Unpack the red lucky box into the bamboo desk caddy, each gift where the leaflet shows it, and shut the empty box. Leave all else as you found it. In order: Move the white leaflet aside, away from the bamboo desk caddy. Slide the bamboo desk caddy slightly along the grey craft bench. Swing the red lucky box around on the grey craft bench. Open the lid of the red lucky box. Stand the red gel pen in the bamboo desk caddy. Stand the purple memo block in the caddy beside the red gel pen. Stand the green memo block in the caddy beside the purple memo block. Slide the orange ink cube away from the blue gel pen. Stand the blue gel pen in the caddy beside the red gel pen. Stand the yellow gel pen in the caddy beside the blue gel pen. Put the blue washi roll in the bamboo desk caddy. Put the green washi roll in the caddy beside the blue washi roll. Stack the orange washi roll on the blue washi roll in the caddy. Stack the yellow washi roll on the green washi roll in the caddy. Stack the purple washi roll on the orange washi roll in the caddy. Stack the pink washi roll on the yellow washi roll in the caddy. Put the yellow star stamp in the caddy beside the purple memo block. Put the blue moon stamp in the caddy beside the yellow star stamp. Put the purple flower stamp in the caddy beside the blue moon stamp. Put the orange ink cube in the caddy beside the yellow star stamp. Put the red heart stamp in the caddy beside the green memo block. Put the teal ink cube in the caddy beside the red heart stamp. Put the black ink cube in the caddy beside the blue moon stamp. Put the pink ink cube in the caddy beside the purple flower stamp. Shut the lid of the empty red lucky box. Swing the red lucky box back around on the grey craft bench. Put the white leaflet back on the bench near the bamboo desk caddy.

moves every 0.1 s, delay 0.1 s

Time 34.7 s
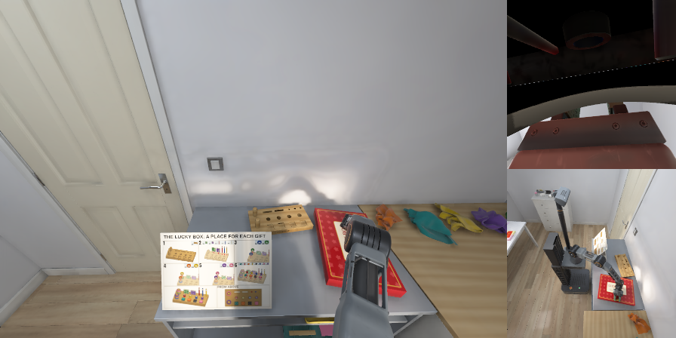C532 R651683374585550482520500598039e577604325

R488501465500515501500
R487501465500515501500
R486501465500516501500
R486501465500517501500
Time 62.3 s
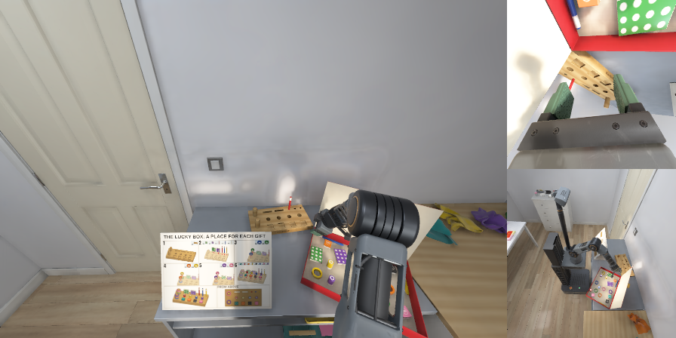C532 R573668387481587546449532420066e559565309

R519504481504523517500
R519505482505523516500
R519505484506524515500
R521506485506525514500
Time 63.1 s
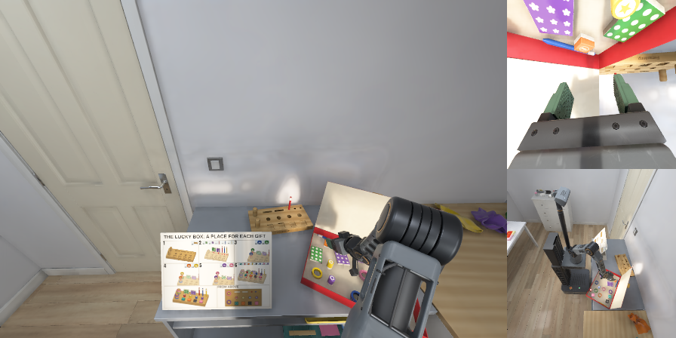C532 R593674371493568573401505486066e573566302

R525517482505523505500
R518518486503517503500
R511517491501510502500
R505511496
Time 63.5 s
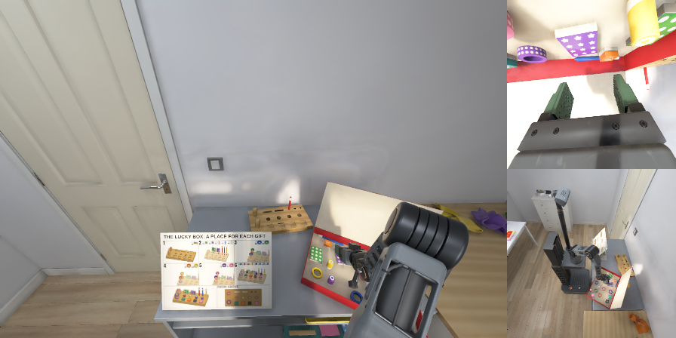C532 R601681365508564576401500510066e577569303

R502504499500502500500
hold
hold
R500509500
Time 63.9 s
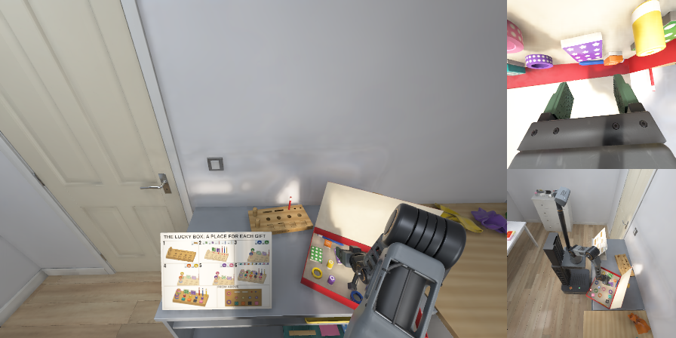C532 R602683365510564576401499513066e578571304

R501519499500499499500
R501525499
R500525499
R500520500
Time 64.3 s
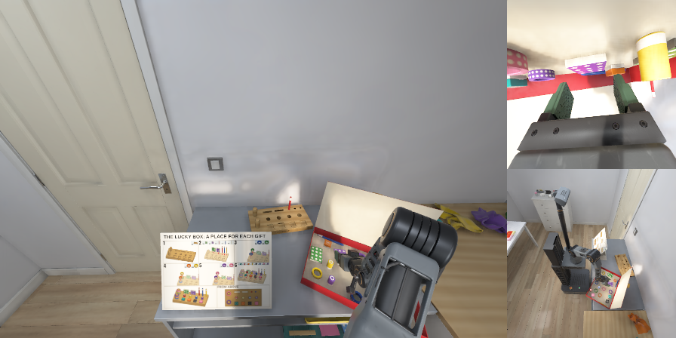C532 R602691364510564576401500512066e581576307

R500514500
R500507500
hold
R500500500
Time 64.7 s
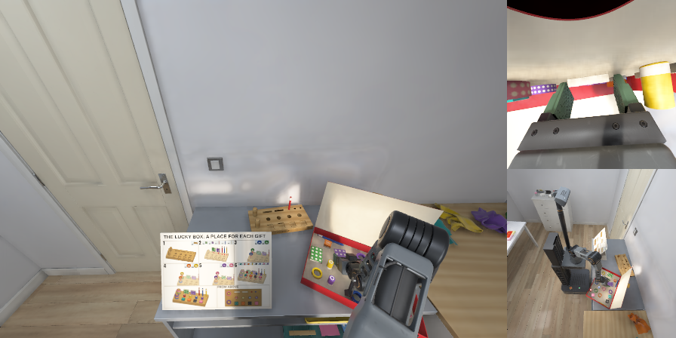C532 R602696364510564576401500512066e584582310

R500500500500500500495
hold
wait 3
R500500500500500500495
hold
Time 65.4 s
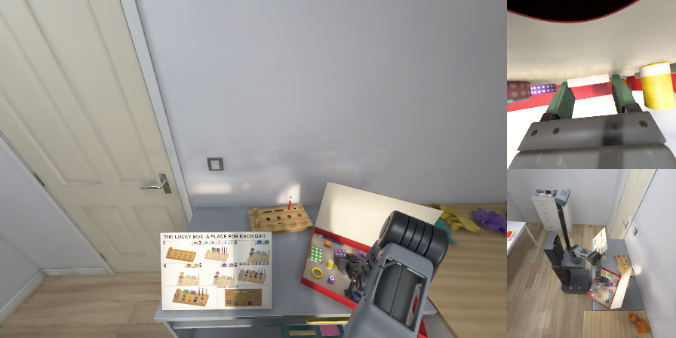C532 R602696364510564576401500512061e584582310

R500500500500500500495
hold
R500500500499500500495
hold
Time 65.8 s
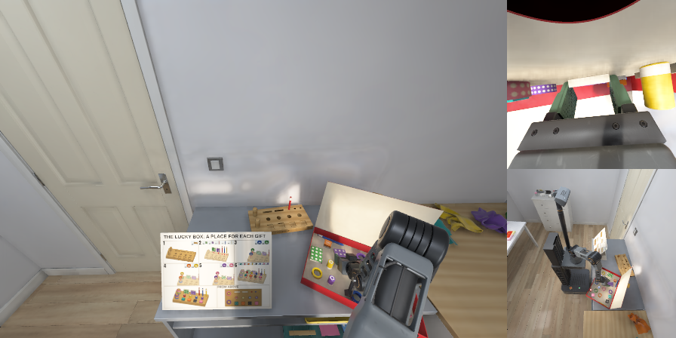C532 R602696364510564576401500512054e583582310

R500500500500500500495
hold
hold
R500490500
R500478500
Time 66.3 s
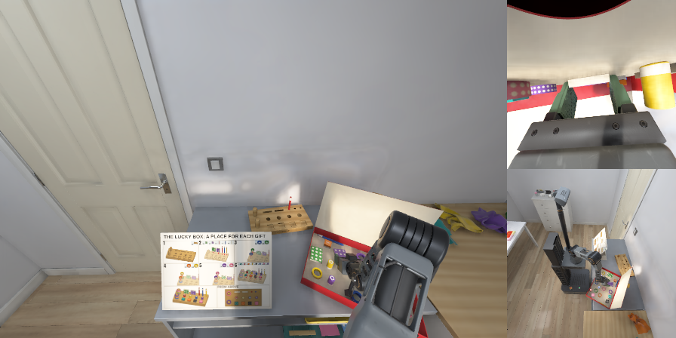C532 R602696364510564576401500512054e584582310

R500466500
R499460501500499499500
R495464506499493495500
R489473511498486491500
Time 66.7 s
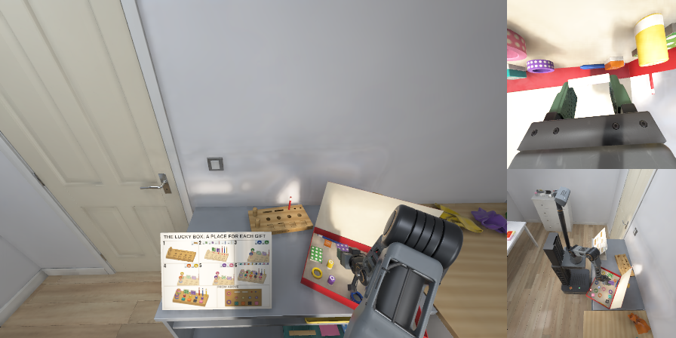C532 R602683365510564576401501512054e579571304

R486481515498481488500
R484485517498478486500
R483489518498477484500
R483492518498477484500
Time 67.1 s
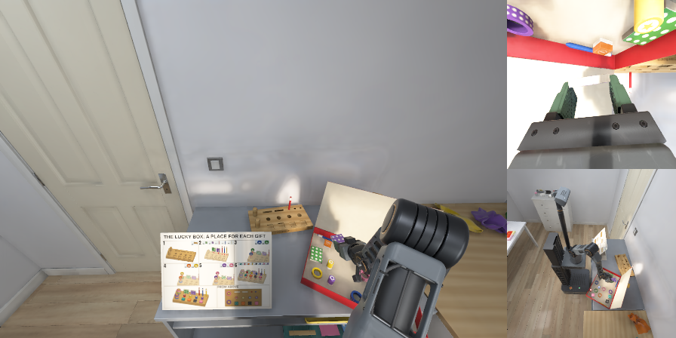C532 R596674370501566575403518486054e573565302

R483493518498477484500
R483493517499477484500
R482494517499477483500
R482494518500477483500
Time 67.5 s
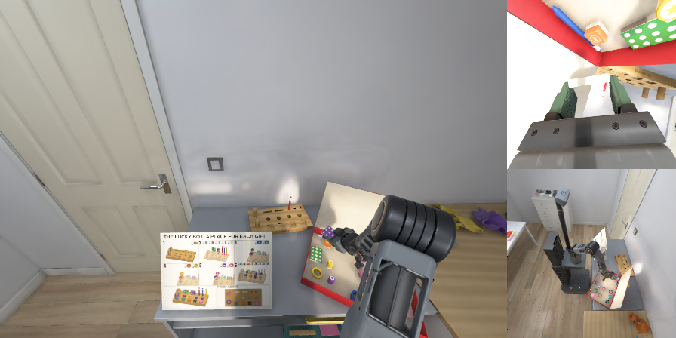C532 R589671378492569572420539454054e569564304

R482495518500478483500
R481495519500478483500
R480495519500478484500
R480495520501477484500
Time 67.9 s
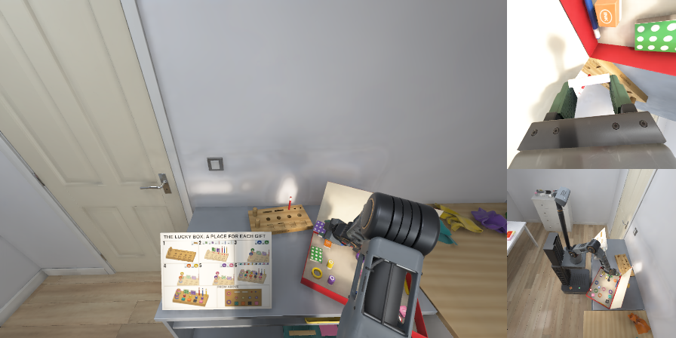C532 R581668386486572568453556432054e564564307

R480496521502477483500
R479497521502478482500
R478497522502478483500
R479497522502478483500
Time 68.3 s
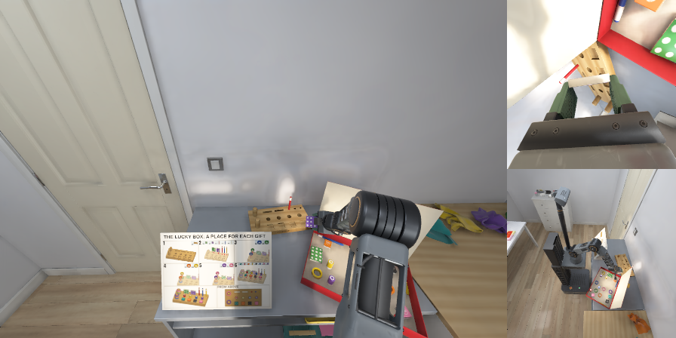C532 R572667395482575564493564424054e560566310

R479498523503478483500
R479499523503478482500
R479499524503478482500
R479500524504479483500
